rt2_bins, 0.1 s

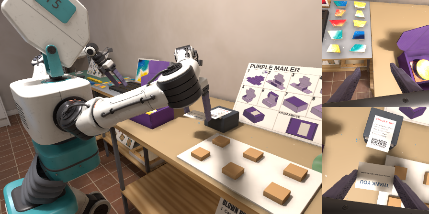R 493 -304 117, 24 -1 -97, 2 -100 1, 99. L 494 287 161, 49 -14 -86, 2 -98 18, 84. Base. Camera -133 -814 460, 60 72 -35, 74 -66 -8

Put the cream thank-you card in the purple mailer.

0 127 151 129 128 128 128 65 128 128 128 128 128 128 89 128 128 128
